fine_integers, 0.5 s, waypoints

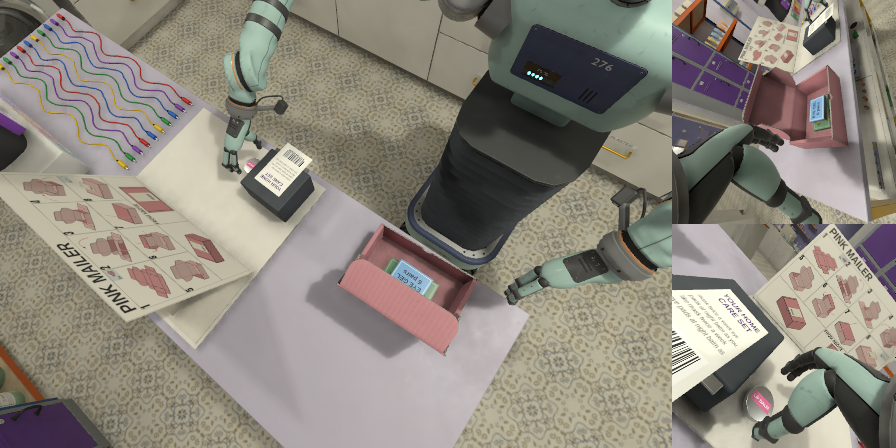R 537 -486 910, 1 0 -100, 100 0 1, 66, tips 13 0 105, 18 78 106, 4 78 105. L 469 150 1035, 12 16 -98, -76 65 2, 81, tips 13 11 103, 18 -89 104, 3 -90 105. Base. Camera 698 -23 1591, -21 -26 -94, -61 79 -9
53733,-48602,91042,22127,22216,149,6559,1267,18,10493,1764,7835,10573,379,7839,10524,46935,14998,103467,-12338,26884,1473,8060,1263,1076,10316,1784,-8891,10389,348,-8959,10518,0,0,0

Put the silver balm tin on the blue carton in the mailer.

53611,-48443,87242,22126,22224,164,6652,1284,35,10480,1758,7807,10569,377,7830,10524,46980,14978,103445,-12338,26884,1477,8060,1327,989,10321,1791,-8880,10391,363,-8974,10473,14,39,1
